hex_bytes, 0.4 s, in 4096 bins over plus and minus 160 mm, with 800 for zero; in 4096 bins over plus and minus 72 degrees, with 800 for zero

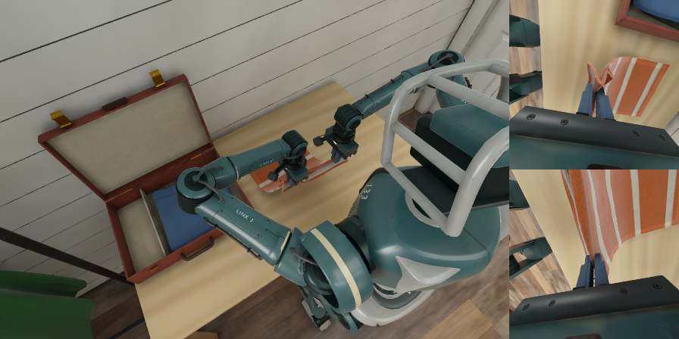R 218 794 542, -1 100 0, -49 0 87, 4. L 53 790 455, -1 100 1, -49 -2 87, 8. Base. Camera 1006, -8 84 54, 100 9 0

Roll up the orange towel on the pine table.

7FB84A46E800800800FFF80283C46B8057FC7FFF2A800800800
